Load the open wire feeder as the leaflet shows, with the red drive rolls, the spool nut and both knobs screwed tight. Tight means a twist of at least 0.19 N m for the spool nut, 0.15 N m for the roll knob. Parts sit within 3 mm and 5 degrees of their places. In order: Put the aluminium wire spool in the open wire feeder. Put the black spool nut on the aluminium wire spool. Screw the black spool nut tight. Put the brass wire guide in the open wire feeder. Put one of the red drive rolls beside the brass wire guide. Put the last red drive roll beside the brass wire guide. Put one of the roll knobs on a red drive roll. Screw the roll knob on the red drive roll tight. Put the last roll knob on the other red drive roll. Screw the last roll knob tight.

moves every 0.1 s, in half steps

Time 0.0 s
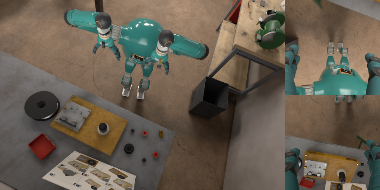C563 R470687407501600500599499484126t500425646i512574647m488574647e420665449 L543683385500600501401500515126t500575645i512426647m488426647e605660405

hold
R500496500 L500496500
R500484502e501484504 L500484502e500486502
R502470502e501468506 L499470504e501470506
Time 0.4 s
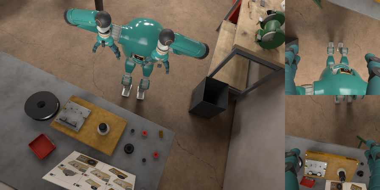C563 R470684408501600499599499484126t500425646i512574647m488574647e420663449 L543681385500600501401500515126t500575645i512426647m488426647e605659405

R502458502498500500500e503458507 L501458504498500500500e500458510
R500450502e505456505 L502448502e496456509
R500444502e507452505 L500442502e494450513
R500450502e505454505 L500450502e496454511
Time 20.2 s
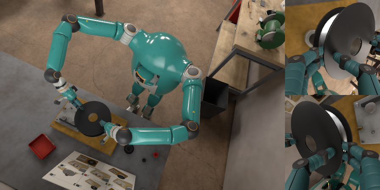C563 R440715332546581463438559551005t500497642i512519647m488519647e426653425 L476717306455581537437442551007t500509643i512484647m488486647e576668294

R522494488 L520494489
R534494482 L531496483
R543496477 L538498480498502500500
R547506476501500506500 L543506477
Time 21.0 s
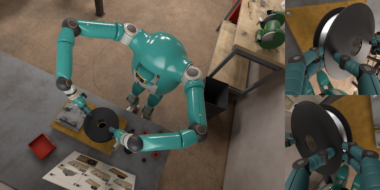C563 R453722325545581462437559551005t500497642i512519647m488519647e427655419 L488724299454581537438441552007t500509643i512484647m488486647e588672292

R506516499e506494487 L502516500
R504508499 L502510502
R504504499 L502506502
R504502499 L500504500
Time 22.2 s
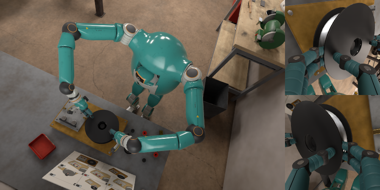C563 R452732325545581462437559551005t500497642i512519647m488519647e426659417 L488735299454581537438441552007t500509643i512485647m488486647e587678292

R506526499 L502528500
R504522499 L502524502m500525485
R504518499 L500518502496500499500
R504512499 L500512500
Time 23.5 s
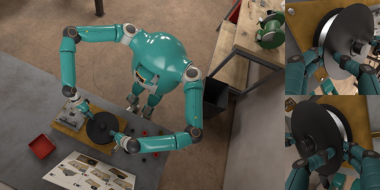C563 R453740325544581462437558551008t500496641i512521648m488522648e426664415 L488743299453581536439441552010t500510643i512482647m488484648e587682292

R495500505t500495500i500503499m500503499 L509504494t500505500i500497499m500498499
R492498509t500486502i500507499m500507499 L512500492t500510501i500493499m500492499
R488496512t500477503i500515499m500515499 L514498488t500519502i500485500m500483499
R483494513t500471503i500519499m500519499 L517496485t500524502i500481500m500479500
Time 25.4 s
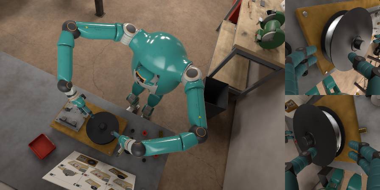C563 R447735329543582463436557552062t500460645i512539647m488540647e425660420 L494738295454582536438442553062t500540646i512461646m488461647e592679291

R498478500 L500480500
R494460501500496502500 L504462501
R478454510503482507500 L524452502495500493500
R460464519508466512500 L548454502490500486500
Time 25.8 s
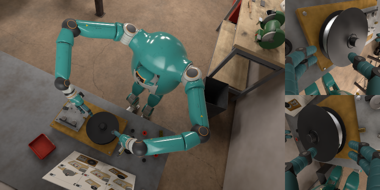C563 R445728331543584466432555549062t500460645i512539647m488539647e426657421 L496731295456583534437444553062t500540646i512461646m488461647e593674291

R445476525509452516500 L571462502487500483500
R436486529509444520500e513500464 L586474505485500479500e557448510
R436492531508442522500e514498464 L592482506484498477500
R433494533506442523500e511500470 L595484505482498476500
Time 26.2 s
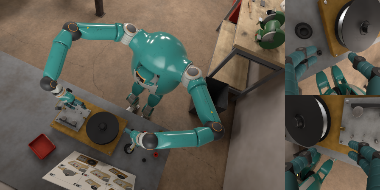C563 R432724338540591489411541520062t500460645i512539647m488539647e428657414 L514725295468592524429460558062t500540646i512461646m488461647e605663293

R433498535504442523500e508500479 L592488506482500476500
R435498533500442524500 L588486505484500477500
R440498532498442524500 L579488504484500477500
R444498531496442524500 L566492506484498477500
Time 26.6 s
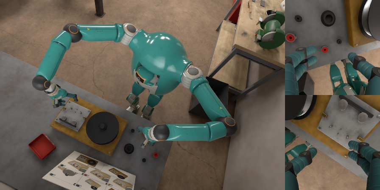C563 R417724346524597504405524479062t500460645i512539647m488539647e429657412 L534722296485598511424481562062t500540646i512461646m488461647e616658297

R453498524492442523500 L546494506482498475500
R464498520490442523500e495482530 L530494503484500477500
R473500516488442520500e494482535 L514496500490500486500
R482498511487446518500e493484539
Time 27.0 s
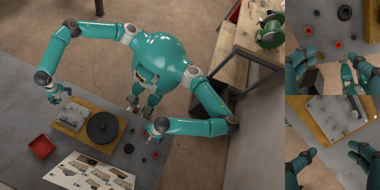C563 R408724350505600503421506438062t500460645i512539647m488539647e427654418 L542721297499600500422500562062t500540646i512461646m488461647e616655298

R493502507492468511500e495492528
R498498502497490504500e498498510
hold
hold
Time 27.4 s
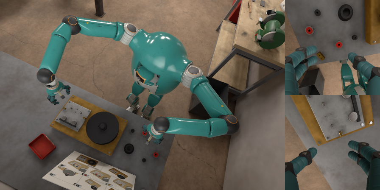C563 R407724351500600500431500427062t500460645i512539647m488539647e427653422 L542721297500600500422500562062t500540646i512461646m488461647e616655298

hold
hold
L500500502
R502502500 L500502502
hold
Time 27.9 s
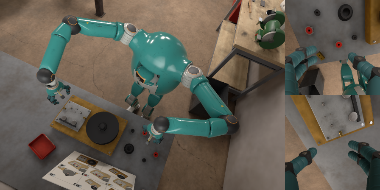C563 R407724351500600500431500428062t500460645i512539647m488539647e427653422 L542721297500600500422500562062t500540646i512461646m488461647e616655298

hold
hold
B499501503
B498505512
B495511525
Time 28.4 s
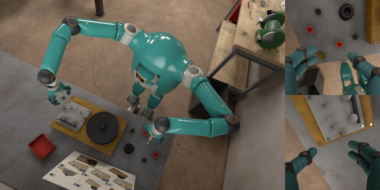C563 R409724349500600500432500427062t500460645i512539647m488539647e427653420 L544722297500600500421500561062t500540646i512461646m488461647e618655298

B491516538
B488521548
B486525558
B485528565
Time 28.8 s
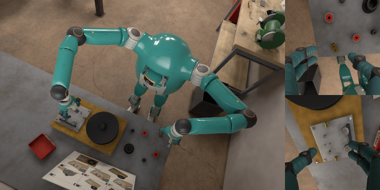C563 R430724328500600500443500418062t500460645i512539647m488539647e438653400 L571722295500600500413500549062t500540646i512461646m488461647e644655308

B483530571
B482531573
B482531573
B483529571
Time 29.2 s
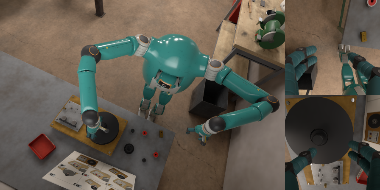C563 R468724301500600500463500407062t500460645i512539647m488539647e460653374 L614722301500600500404500529062t500540646i512461646m488461647e682655329

B484528568
B486525560
B488522551
B490518542
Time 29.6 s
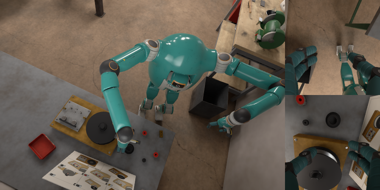C563 R505724286499600500481500402062t500460645i512539647m488539647e483653355 L647722313499600500401499510062t500540646i512461646m488461647e709655354

B493512530
B496507517
hold
hold
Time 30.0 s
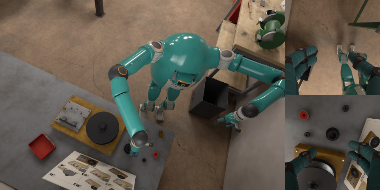C563 R517724283499600500487500401062t500460645i512539647m488539647e491653351 L657722318499600500400500504062t500540646i512461646m488461647e717655363

hold
hold
hold
hold
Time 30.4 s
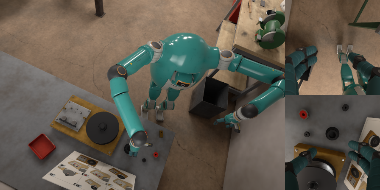C563 R516724283500600500487500401062t500460645i512539647m488539647e490653351 L657722318500600500400500504062t500540646i512461646m488461647e716655362

hold
R498518500
R496536501
R495554503
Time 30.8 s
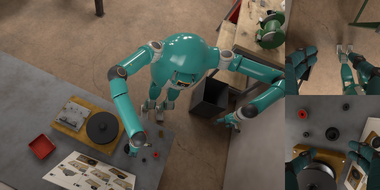C563 R516727283500600500487500401062t500460645i512539647m488539647e490655351 L657722318500600500400500504062t500540646i512461646m488461647e716655362

R493568503
R491582503
R492584501e502534490
R492576501e504530491
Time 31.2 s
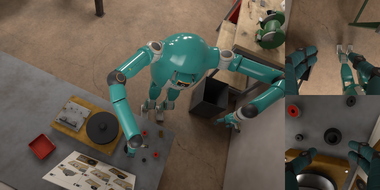C563 R514745283500600500487500401062t500460645i512539647m488539647e490663349 L657722318500600500400500504062t500540646i512461646m488461647e716655362

R494562501e501528492
R495548503500498500500e501524494
R496532501
R498514500
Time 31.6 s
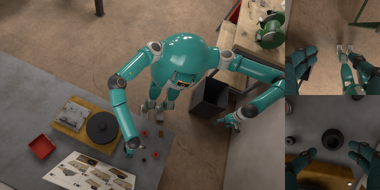C563 R513756283499600500488500401062t500460645i512539647m488539647e490668347 L657721318500600500400500504062t500540646i512461646m488461647e716655362

hold
R500500500
hold
R500502500
R500516500t500504500i500497500m500497500
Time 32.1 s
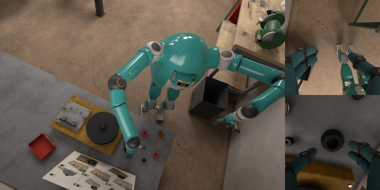C563 R513757283500600500488500401062t500460645i512539647m488539647e490668347 L657722318500600500400500504062t500540646i512461646m488461647e716655362

R498532500t500502500i500498500
R498542502t500504500i500496500m500496500
R500540500t500499500i500499500m500499500
R500532500t500499500
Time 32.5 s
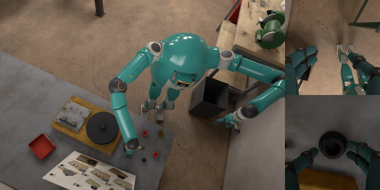C563 R513766284499600500488500401056t500463645i512536647m488536647e491673346 L657722318500600500400500504062t500540646i512461646m488461647e716655362

R500522500t500499500i500501500
hold
hold
R500500500
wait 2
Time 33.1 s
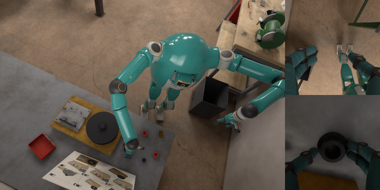C563 R513768284499600500488500401057t500462645i512537647m488536647e491675346 L657722318500600500400500504062t500540646i512461646m488461647e716655362

hold
Rt500505500i500495500m500495500
hold
Rt500505500i500495500m500495500
Rt500505500i500495500m500495500
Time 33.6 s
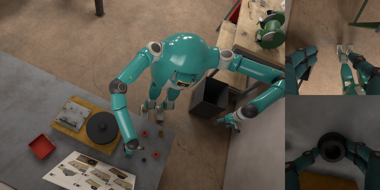C563 R513768284499600500488500401048t500467645i512532647m488532647e491675346 L657722318500600500400500504062t500540646i512461646m488461647e716655362

Rt500505500i500494500m500495500
Rt500501500i500494500m500495500
Rt500504499i500497499m500497499
Rt500515496i500490497m500490497
Rt500524492i500484495m500484495
Rt500526491i500482495m500481495
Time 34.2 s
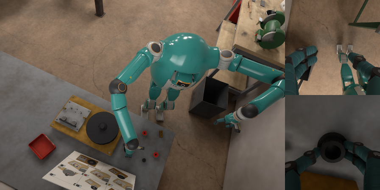C563 R513768284499600500488500401041t500470645i512528646m488529646e491675346 L657722318500600500400500504062t500540646i512461646m488461647e716655362

R500490500i500481494
R500472500m500480495
R500450500500492500500e495466507
R500432500500476500500
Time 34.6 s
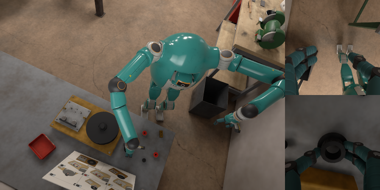C563 R513762284499600500490500400041t500470645i512528646m488529646e490671346 L657722318500600500400500504062t500540646i512461646m488461647e716655362

R500416498500460500500
R500404498500448498500
R496402501500442498500
R489402506500442500500e488456522
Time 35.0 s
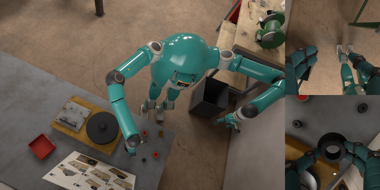C563 R512742284500600500527500404041t500470645i512528646m488529647e487662351 L657722318500600500400500504062t500540646i512461646m488461647e716655362

R475410516500442500500e481458529
R456422529502440500500e468468541
R436448541502440500500e456482551
R423468547500442500500e451488560
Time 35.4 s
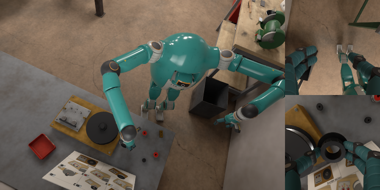C563 R505726289500600500562500422041t500470645i512528646m488529647e480655360 L657722318500600500400500504062t500540646i512461646m488461647e716655362

R418488552502442500500
R416494552502440500500
R416496552500440500500
R415498554500440500500
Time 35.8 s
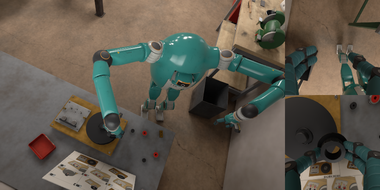C563 R485723302500600500593500462041t500470645i512528646m488529647e470655374 L657722318500600500400500504062t500540646i512461646m488461647e716655362

R424502550500440500500
R434508541502442500500
R452516528502442500500
R477522514500440500500
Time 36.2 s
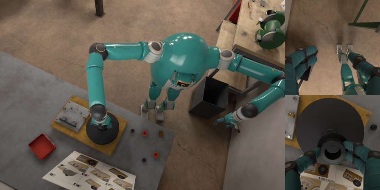C563 R470725311500600500600500506041t500470645i512528646m488529647e465657384 L657722318500600500400500504062t500540646i512461646m488461647e716655362

R493520505500454500500
R500510502500478500500
hold
hold
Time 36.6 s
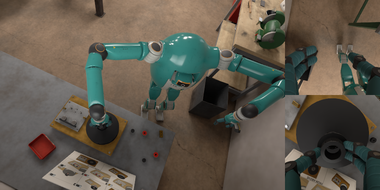C563 R469727312500600500596500528041t500470645i512528646m488529647e464658385 L657722318500600500400500504062t500540646i512461646m488461647e716655362

R498508502e500494498
R498516502
R500514502
R500512502
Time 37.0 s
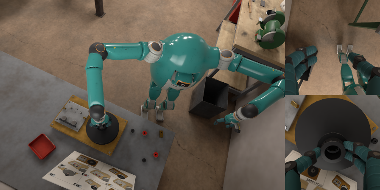C563 R469730312500600500596500527041t500470645i512528646m488529647e464657385 L657722318500600500400500504062t500540646i512461646m488461647e716655362

R500508500
R500506500
R500504500
R500506500
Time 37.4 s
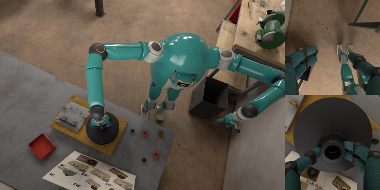C563 R469731312500600500596500527041t500470645i512528646m488529647e464658385 L657722318500600500400500504062t500540646i512461646m488461647e716655362

R500506500
R500504500
R500502500
hold
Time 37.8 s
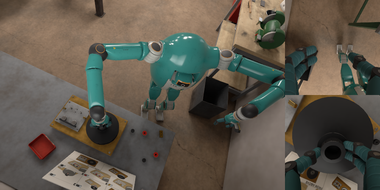C563 R469732312500600500596500527041t500470645i512528646m488529647e464658385 L657722318500600500400500504062t500540646i512461646m488461647e716655362

hold
R500506500
R500512500
R500512500
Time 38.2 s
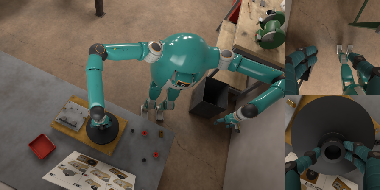C563 R469734312500600500596500527041t500470645i512528646m488529647e464658384 L657722318500600500400500504062t500540646i512461646m488461647e716655362

R500508500
hold
hold
hold
R500502500500542500500
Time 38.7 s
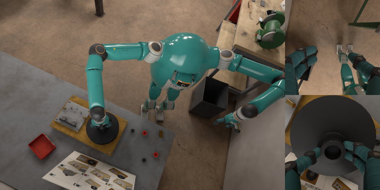C563 R469735312500600500597500523041t500470645i512528646m488529646e464658384 L657722318500600500400500504062t500540646i512461646m488461647e716655362

R500502500500584500500
R502502500500600500500
R502502500500602500500e500496498
R502502500500602500500
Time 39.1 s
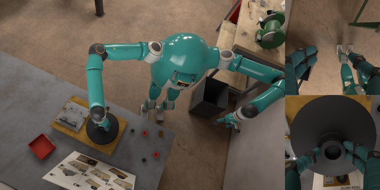C563 R469735312500600500587500451041t500470645i512528646m488529646e464658384 L657722318500600500400500504062t500540646i512461646m488461647e716655362

R502502500500602500500
R500502500500602500500
R500502500502600500500e503494494
R500502498502600500500
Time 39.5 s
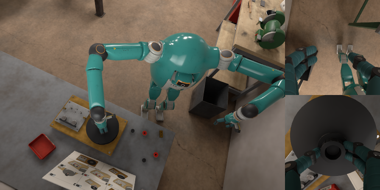C563 R469735313500600500528500404041t500470645i512528646m488529646e464658384 L657721318500600500400500504062t500540646i512461646m488461647e716655362

R500502498500602500500
R500502498500600500500
R500502498500600500500
R500502498500600500500e500496498
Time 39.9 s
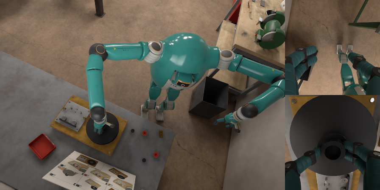C563 R469735312500600500454500411041t500470645i512528646m488528646e465658384 L657722318500600500400500504062t500540646i512461646m488461647e716655362

R500500498500602500500
R500500498500602500500
R500502498500600500500e502492498
R500500498500600502500
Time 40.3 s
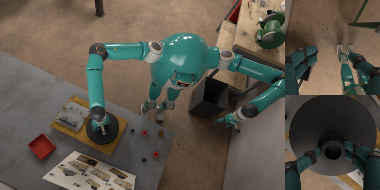C563 R469735312500600500405500469041t500470645i512528646m488529647e465657384 L657721318500600500400500504062t500540646i512461646m488461647e716655362

R498500498500600502500
R498500498500600500500
R498500498500600500500
R498500500500602500500
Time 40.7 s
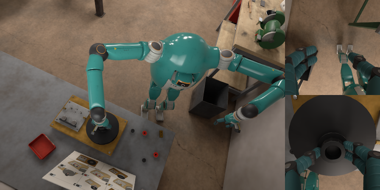C563 R469735312500600500406500534041t500470645i512528646m488529647e465656383 L657722318500600500400500504062t500540646i512461646m488461647e716655362

R498500500500602502500e500492498
R498500500500602502500
R498500500500592502500
R498500500500558500500i500482495m500480493
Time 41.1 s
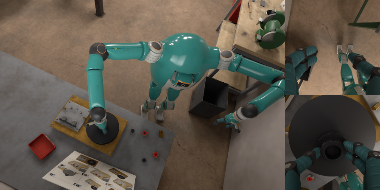C563 R469735312500600500459500591041t500470645i512528646m488529647e465656383 L657721318500600500400500504062t500540646i512461646m488461647e716655362

hold
R498500500500504500500
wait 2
Rt500519495i500486497m500485496
Rt500506499i500495499m500495499
Rt500499500i500501500m500501500
Rt500498500i500502500m500502500
